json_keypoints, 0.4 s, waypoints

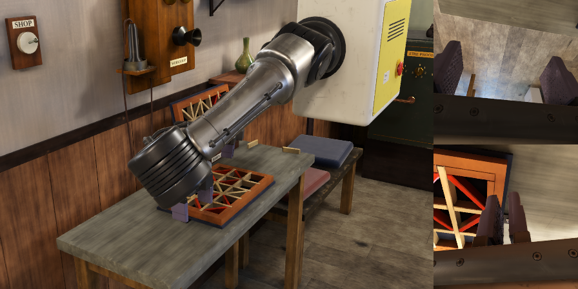R 452 -186 69, 7 6 -100, 32 -95 -4, 11. L 260 300 139, 0 -1 -100, 1 -100 1, 94. Camera -315 1119 668, 49 -80 -35, -85 -53 -1
{"right": {"points": [444.2, -194.0, 188.9, 447.3, -171.8, 70.1, 457.0, -200.7, 68.8]}, "left": {"points": [261.0, 301.1, 259.0, 260.8, 243.0, 139.6, 260.0, 356.9, 138.5]}}

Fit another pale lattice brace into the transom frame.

{"right": {"points": [440.9, -248.9, 187.1, 463.2, -226.6, 70.3, 459.5, -256.8, 67.8]}, "left": {"points": [260.7, 301.0, 258.9, 260.5, 242.8, 139.4, 259.8, 356.7, 138.3]}}
